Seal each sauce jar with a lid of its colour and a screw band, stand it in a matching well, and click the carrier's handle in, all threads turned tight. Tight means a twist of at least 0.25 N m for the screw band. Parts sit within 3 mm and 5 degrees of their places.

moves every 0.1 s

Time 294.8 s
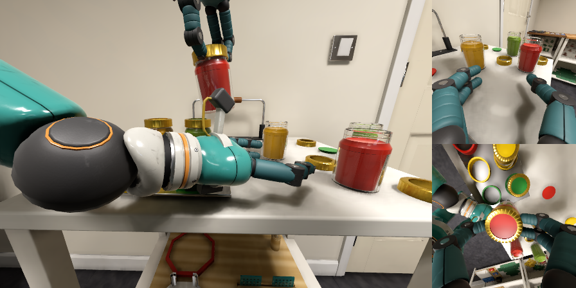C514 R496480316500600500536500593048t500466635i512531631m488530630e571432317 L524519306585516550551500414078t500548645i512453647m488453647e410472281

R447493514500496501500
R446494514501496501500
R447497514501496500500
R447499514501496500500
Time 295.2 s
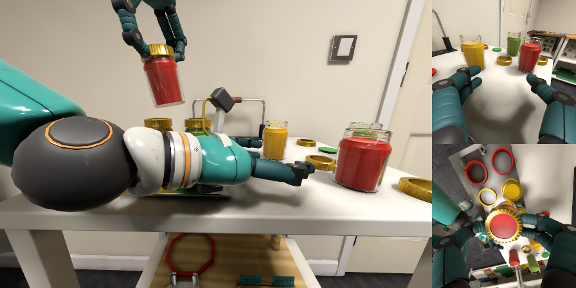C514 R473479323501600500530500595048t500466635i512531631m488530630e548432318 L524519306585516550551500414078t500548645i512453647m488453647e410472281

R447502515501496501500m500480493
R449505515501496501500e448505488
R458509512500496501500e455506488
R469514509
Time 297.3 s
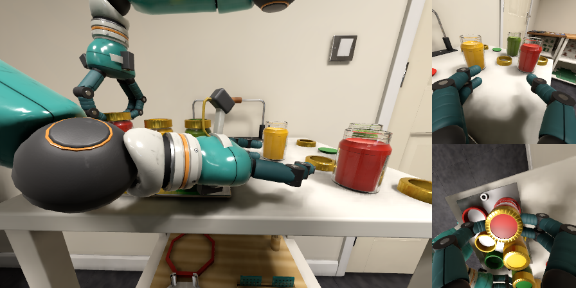C514 R447506331492600497524505597048t500466635i512531632m488531630e523449317 L524519306585516550551500414078t500548645i512453647m488453647e410472281

R500511500
R500508500
hold
hold
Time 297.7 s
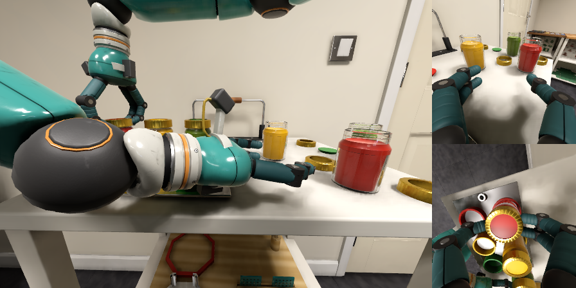C514 R447509331491600497524505597048t500466635i512532632m488531630e524451318 L524519306585516550551500414078t500548645i512453647m488453647e410472281

hold
R499502500t500524489i500483494m500485496
Rt500508498i500494499m500494500
Rt500499501i500500501m500500501
Rt500498503i500501504m500501501
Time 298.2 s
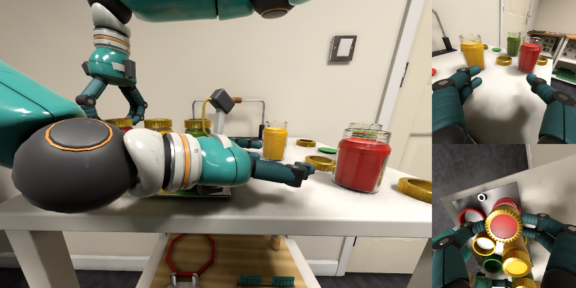C514 R447509332491600497524505597051t500465635i512533632m488532631e524451318 L524519306585516550551500414078t500548645i512453647m488453647e410472281

Rt500496505i500502506m500503503
Rt500496506i500503507m500504505
R500501499t500493507i500507509m500509512
Rt500497503i500505506m500508512
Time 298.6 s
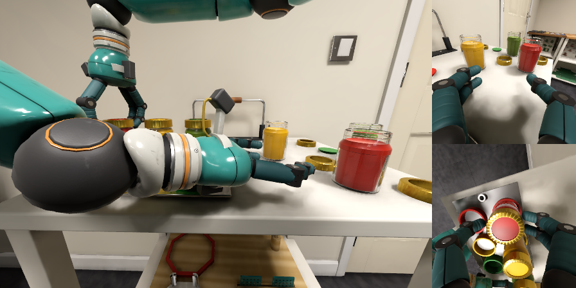C514 R447510331492600497524505597064t500458643i512539641m488540640e524451318 L524519306585516550551500414078t500548645i512453647m488453647e410472281

Rt500499500i500504503m500505508
Rm500499501
hold
Rt500500499m500498498
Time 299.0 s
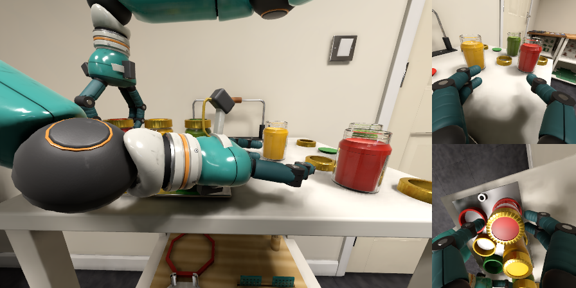C514 R447510331492600497524505597065t500459642i512541643m488541643e524451318 L524519306585516550551500414078t500548645i512453647m488453647e410472281

Rt500499500
Rt500499500
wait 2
R500485500
R501470500
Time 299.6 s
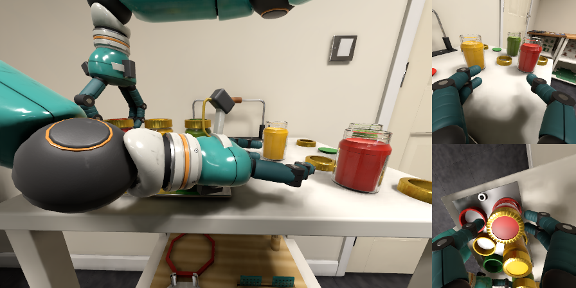C514 R447507331492600497524505597066t500458642i512541643m488541643e524450318 L524519306585516550551500414078t500548645i512453647m488453647e410472281

R505465502
R511471505500499500500
R524477510500498499500
R537484515500496499500e533489508
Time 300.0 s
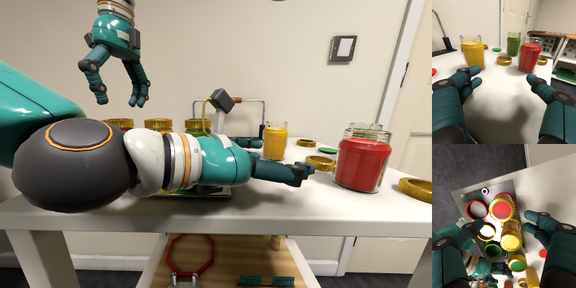C514 R452495333492600497522505597066t500458642i512541643m488541643e528444318 L524519306585516550551500414078t500548645i512453647m488453647e410472281

R548491520501495499500e544492510
R554498523501495499500e549498510
R556505523500495499500e550502508
R555507523500495499500
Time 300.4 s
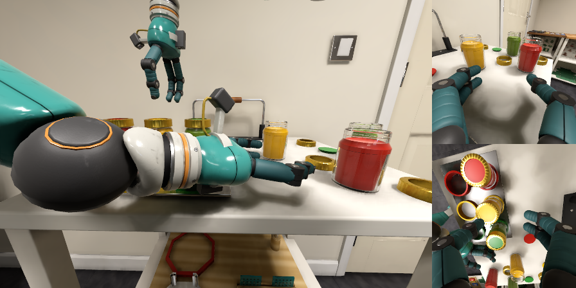C514 R474493342493600497515504599066t500458642i512541643m488541643e548442322 L524519306585516550551500414078t500548645i512453647m488453647e410472281

R554509523501495498500
R555511523501495498500
R555513523501495499500
R554515523500495499500
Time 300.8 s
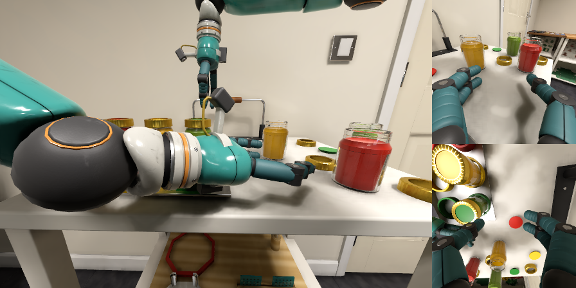C514 R498497352495600498508502600066t500458642i512541643m488541643e568446322 L524519306585516550551500414078t500548645i512453647m488453647e410472281

R553515523500495498500e537507493
R553516522501495498500e533504492
R553516522501495499500e533504490
R554518522501495499500 L500499501500499500500
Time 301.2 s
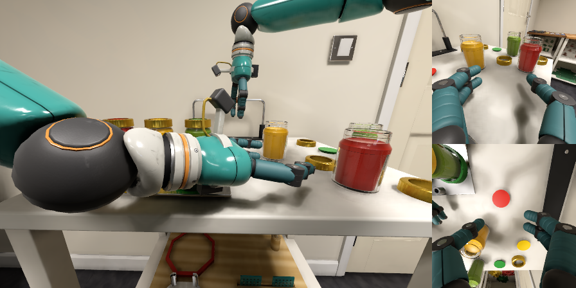C514 R522505361497600499500501600066t500458642i512541643m488541643e583449319 L524519306585516550551500414078t500548645i512453647m488453647e410472281

R553517523501495499500 L501494507500496500500
R553519522501495498500 L502490515500492500500
R550517521501495499500 L504490528500486500500
R546516519501495499500 L506493538500481500500e528495511
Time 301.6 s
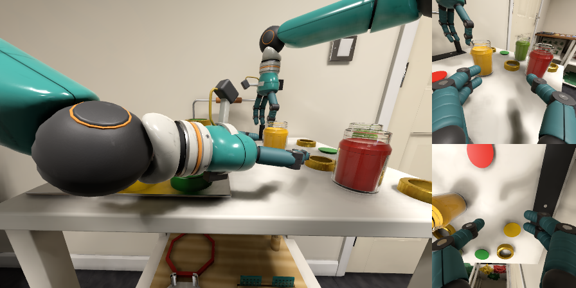C514 R545512370499600500493500600066t500458642i512541643m488541643e594453315 L524516313578516560561500421078t500548645i512453647m488453647e414470283

R538514516500496499500 L506496536500481500500e530500510
R529512512500498499500 L505498530500484500500e525501508
R515506507501499499500 L502500517500490500500e515503504
R505502502 Le505503501
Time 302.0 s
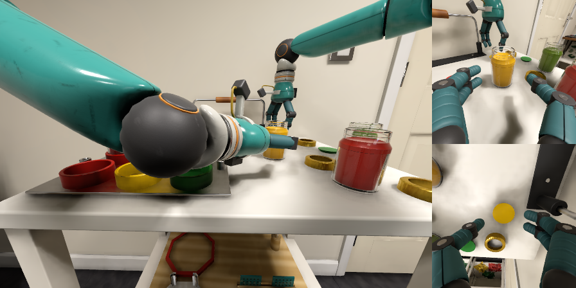C514 R557517375500600500489500599066t500458642i512541643m488541643e597455313 L526515325563517576577500436078t500548645i512453647m488453647e424469286

hold
hold
L500500500
hold
hold
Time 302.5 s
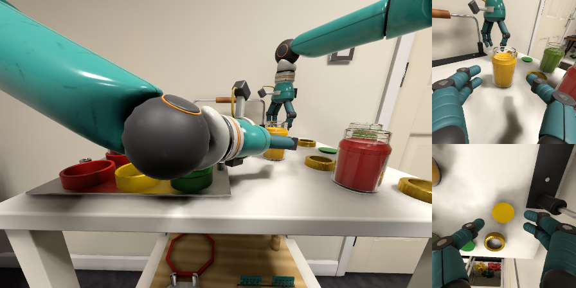C514 R558517375500600500488500599066t500458642i512541643m488541643e597455313 L526515326563516576577500437078t500548645i512453647m488453647e424470286

R494485501t500504494i500495493m500495493
R487470501t500505493 L500498500
R475461502t500504495i500498498m500498498e481485507 L500487500e500488500
R464460503t500509499i500495500m500495500e473484511 L502474500500502500500e498476500
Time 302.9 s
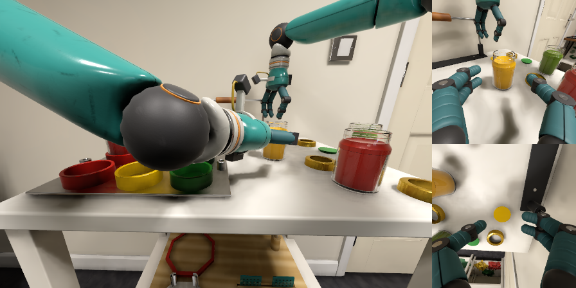C514 R550504376500600500488500599057t500463636i512537638m488537638e593451315 L526511326563516576577500436078t500548645i512453647m488453647e424468286

R454461504t500499501i500500499m500500499e462484514 L506466499501508500500e493471497
R450465504t500502500i500498499m500498499 L512466497500514500500e488471495
R447469505t500509500i500492497m500492497 L517471496500520500500e487480494
R446472505500501500500t500497500i500501499m500501499 L522479495500525500500e491490496
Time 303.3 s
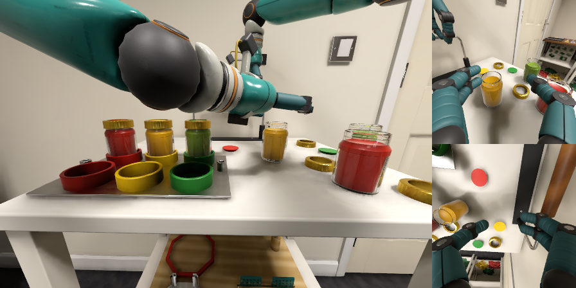C514 R528490378500600500489500599046t500469636i512532637m488532636e575445320 L532498324579516559560500420078t500548645i512453647m488453647e420457284

R449477504t500500499i500500499m500499499 L524488495500528500500e491505498
R456482504t500493498i500505500m500505500 L522494495500527500500e493527500
R473488503 L512499498500516501500e495527500
L503503499e498515500
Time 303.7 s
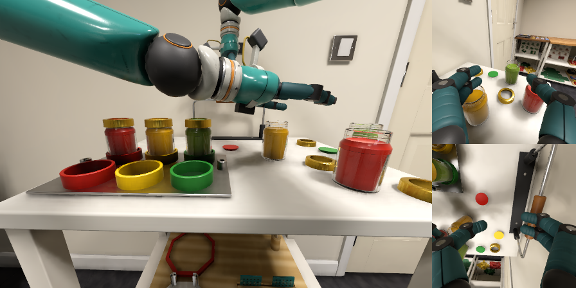C514 R513483380500600500489500599054t500464635i512535636m488535636e556442322 L540496322593516534534500406078t500548645i512453647m488453647e418463284

R501499500 L502500499500501500500e500503500
L501500499e500501500
Le500501500
hold
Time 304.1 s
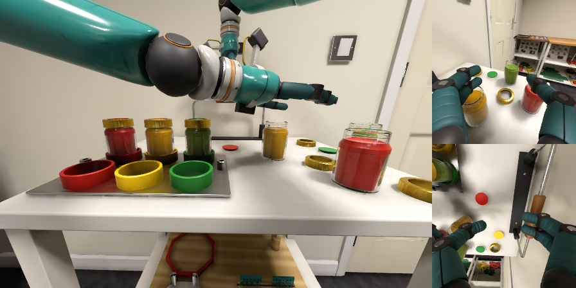C514 R513483380500600500489500599056t500463635i512535636m488536636e556441322 L540496322593516533534500406078t500548645i512453647m488453647e417464284

hold
R500500500 B499500500
B491502501
L500500500 B476505503
B462507504
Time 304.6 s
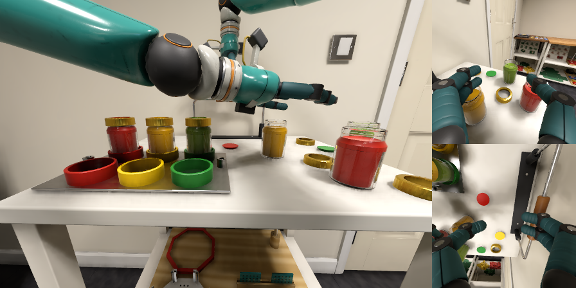C514 R513484380500600499489501599056t500463635i512536636m488536636e556441321 L540496322593516533533500406078t500548645i512453647m488453647e417464283

B454508505
B455508505
B465507504
B481504502
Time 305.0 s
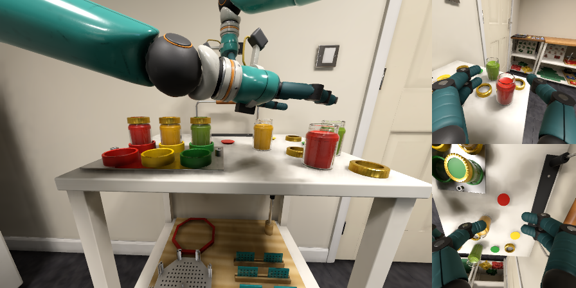C514 R513483380500600500489500599056t500463635i512536636m488536636e556442323 L540495322593516533534500406078t500548645i512453647m488453647e417464285

hold
hold
hold
hold
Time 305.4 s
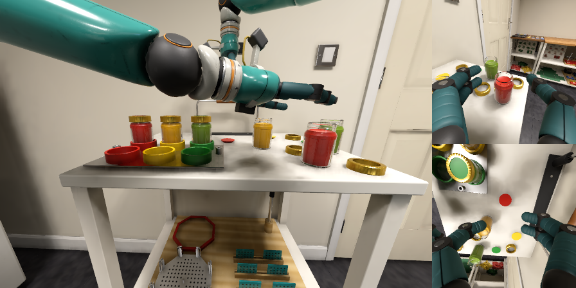C514 R513483380500600500489500599056t500463635i512536636m488536636e556441322 L540496322593516533534500406078t500548645i512453647m488453647e417464284

hold
hold
hold
R500514500
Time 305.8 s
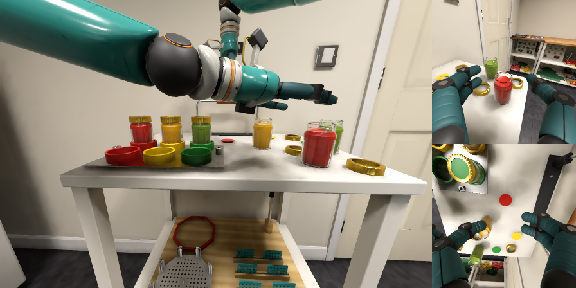C514 R513483380500600500489500599056t500463635i512536636m488536636e556441322 L540496322593516533534500406078t500548645i512453647m488453647e417464284

R500528500500499500500 L500502500
R501541501500498500500 L500512500
R500547501500497500500 L500523500
R500549500 L500532500
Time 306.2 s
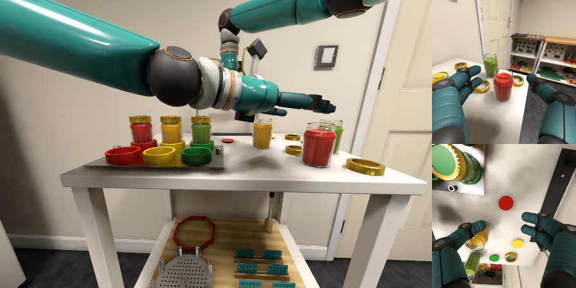C514 R513499380500600500487500599056t500463635i512536636m488536636e560449324 L540501322593516533534500406078t500548645i512453647m488453647e417469284

R500545500500498500500e506518503 L500535500
R500538500e504515502 L500532500
R500530500500499501500e503513502 L500525500
R501517500500499501500 L500515500
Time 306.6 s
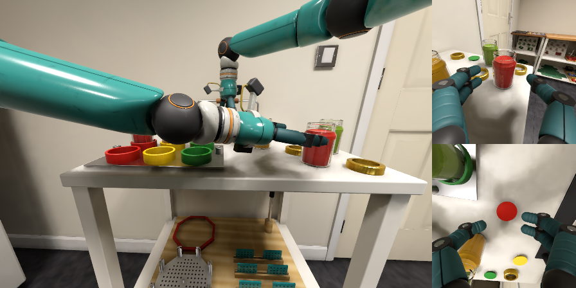C514 R513516380500600500485500599056t500463635i512536636m488536636e562456325 L540514322593516533534500406078t500548645i512453647m488453647e417483282

hold
R500500500
hold
hold
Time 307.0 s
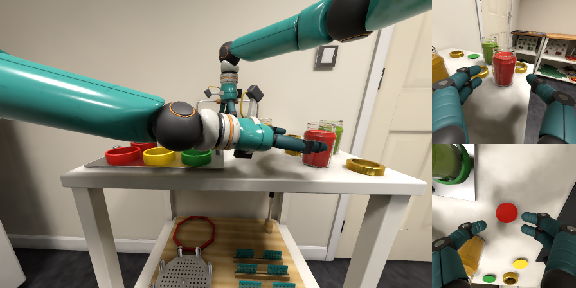C514 R513517380500600500484500599056t500463635i512536636m488536636e563457325 L540515322593516533533500406078t500548645i512453647m488453647e417485282

R500511502 L510507503500499500500
R501521504 L521513506
R502525505 L527513508
R501521504500500500500 L526508509
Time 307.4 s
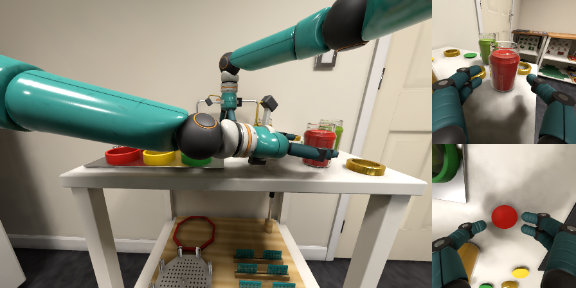C514 R514525382500600500484500599056t500463635i512536636m488536636e562461325 L549520324593516534534500406078t500548645i512453647m488453647e425489283

R500517502 L522504508
R499513501 L517501506
R500508500 L510500503
hold
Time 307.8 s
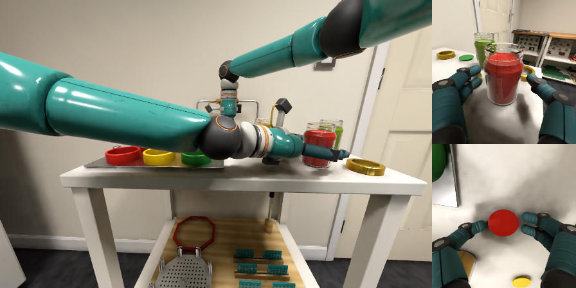C514 R513530382500600500484500599056t500463634i512536636m488536636e561464326 L555520327593516534534500406078t500548645i512453647m488453647e433491284

hold
hold
R500502500t500506495i500495495m500495495 Lt500492500i500508500m500508500
R500503500 Lt500488500i500511500m500512500
R500503500 Li500511500
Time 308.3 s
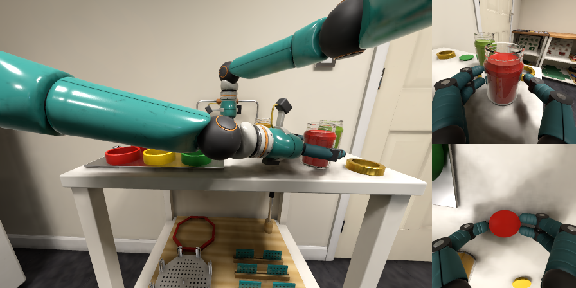C514 R514531382500600500484500599046t500468630i512531632m488531632e561464326 L555520326593516534534500406063t500540646i512460647m488461647e433491284

R500502500i500497498m500496498 Lt500489500i500512500m500512500
Rt500496504i500497499m500501500 Lt500498500i500502500m500502500
R500501500t500497504i500501500m500501500 L500500500t500496499i500503499m500503499
R500501500t500501503i500501500m500499500 Lt500493499i500505499m500505499
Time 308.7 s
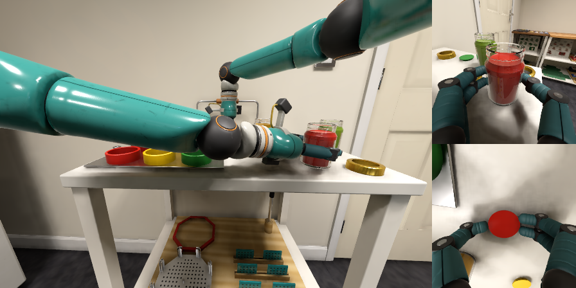C514 R514531382500600500484500599047t500467632i512530631m488531631e561465326 L555520327593516534534500406055t500536645i512464647m488464647e433491284

Rt500504501i500499500m500497499
Ri500497499m500496499 Lt500491499i500508499m500508499
Rt500504499i500495498m500495498
Rt500505496i500495498 Lm500509499
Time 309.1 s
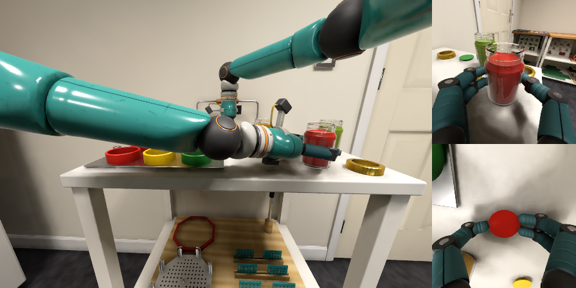C514 R514531382500600500484500599044t500468632i512529630m488529630e561465326 L555520327593516534534500406053t500535645i512464647m488465647e433491284

hold
R500501500m500496499
R500494500
R500485500t500504499
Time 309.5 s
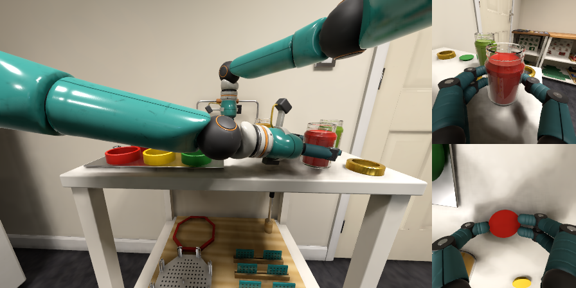C514 R514529382500600500484500599042t500469629i512528630m488528630e561464326 L555520327593516534534500406053t500536646i512465647m488465647e433491284

R500477500t500505498i500495499m500494499
R501472499500499500500t500503500i500497500m500497500e500483500
R504467496500496500500
R507463492500493500500
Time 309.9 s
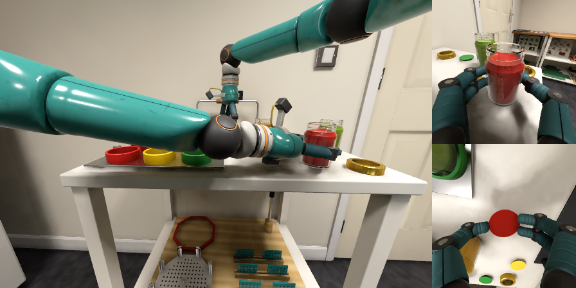C514 R514516381500600500480500598042t500469630i512528631m488528631e563458325 L555520327593516534534500406053t500536646i512465647m488465647e433490284

R514462484500486500500
R520464476500479500500
R528470467500471499500
R534477460500464499500e550486482
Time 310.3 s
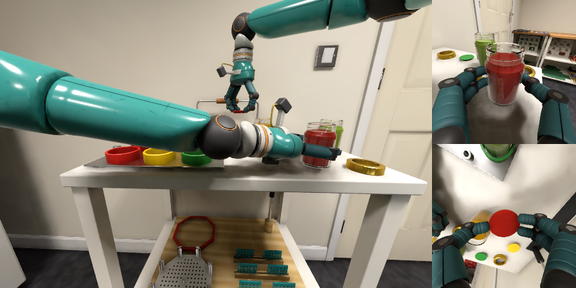C514 R524502369500600501447499585042t500469630i512528631m488528631e577450321 L555520327593516534534500406053t500536646i512465647m488465647e433490284

R538486456499460500500e553488477
R539493454499459500500
R539500453499459500500
R539504453499459500500
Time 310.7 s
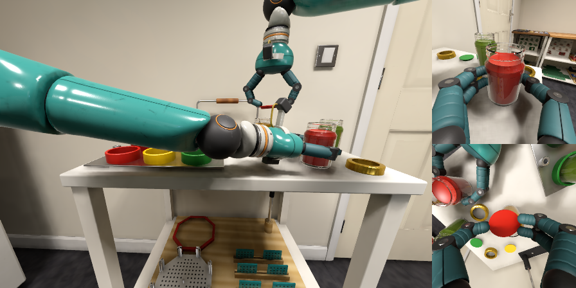C514 R540499349500600501408499540042t500469630i512528631m488528631e599447310 L555520327593516534534500406053t500536646i512465647m488465647e433490284

R537507456499460500500
R534509460499463500500
R528510467499470500500
R522509474499477499500
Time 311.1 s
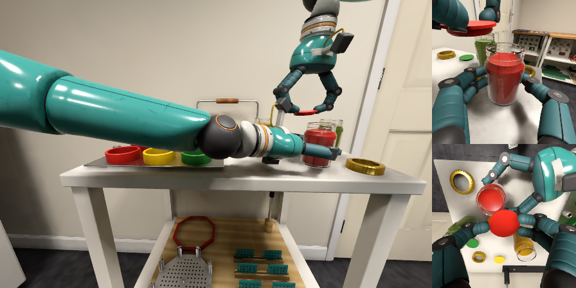C514 R554503333500600501400500491042t500469630i512528631m488528631e615446295 L555520327593516534534500406053t500536646i512465647m488465647e433490284

R512505486499487499500
hold
R500500500
hold
hold
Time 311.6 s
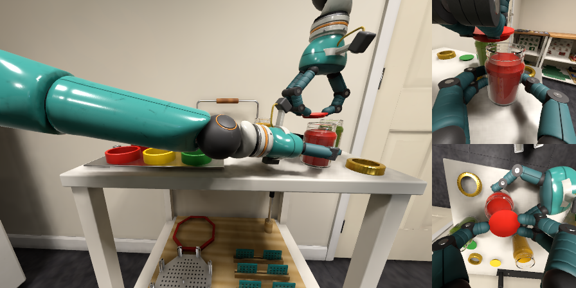C514 R556504330500600500401500483042t500469630i512528631m488528631e618446292 L555520327593516534534500406053t500536646i512465647m488465647e433490284

Ri500496498m500496498
hold
hold
R503501495
